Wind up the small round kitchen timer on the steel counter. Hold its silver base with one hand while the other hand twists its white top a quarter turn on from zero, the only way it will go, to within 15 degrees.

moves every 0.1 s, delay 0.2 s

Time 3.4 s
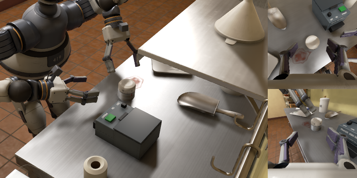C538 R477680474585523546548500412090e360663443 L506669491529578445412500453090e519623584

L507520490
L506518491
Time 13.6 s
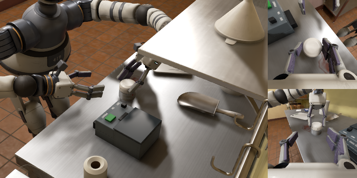C538 R481675475585523547548500412090e365660441 L511681485444578471454500589077e526653565

hold
hold
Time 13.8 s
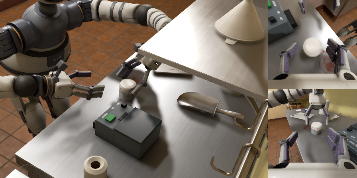C538 R481675475585523547548501412090e365660441 L511681485444578471454500589090e526653564

hold
L503492503
L507481506
L512468511
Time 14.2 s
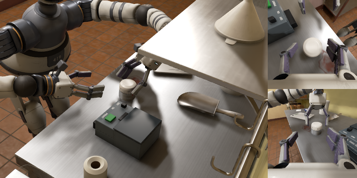C538 R481675475585523547548501412090e365660441 L511680485444578471454500589090e526653565

L515460515
L514459517
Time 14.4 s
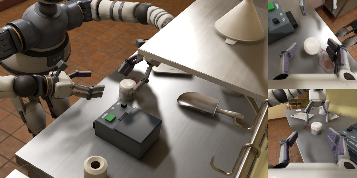C538 R481675475585523547548500412090e365660441 L514672488444578471454500589090e525650565

L511463517
L508472513
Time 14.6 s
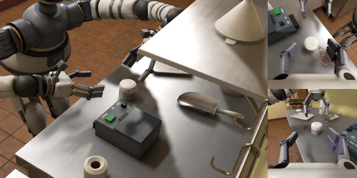C538 R481675475585523547548500412090e365660441 L517664491444578471454500589090e524646565

L505481509
L502491504
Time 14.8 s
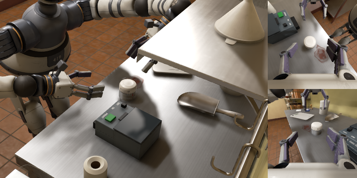C538 R481675475585523547548500412090e364660441 L519659494444578471454500589090e523642565

hold
hold
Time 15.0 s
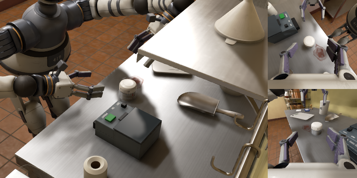C538 R481675475585523547548501412090e365660441 L519657494444578471454500589090e523641565

L500500500
hold
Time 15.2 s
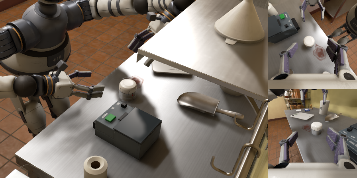C538 R481675475585523547548501412090e365660441 L519657494444578471454500589090e523641565

hold
hold
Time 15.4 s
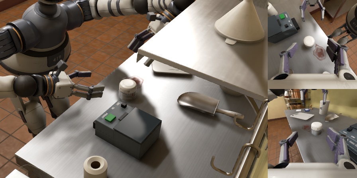C538 R481675475585523547548500412090e365660441 L519657494444578471454500589090e523641565

hold
hold
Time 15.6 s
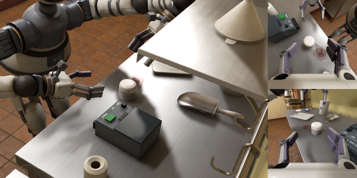C538 R481675475585523547548500412090e365660441 L519657494444578471454500589090e523641565

hold
hold
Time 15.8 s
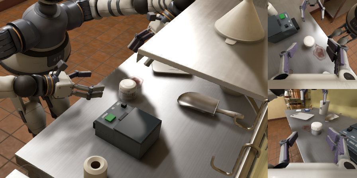C538 R481675475585523547548500412090e365660441 L519657494444578471454500589090e523641565

hold
hold
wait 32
done
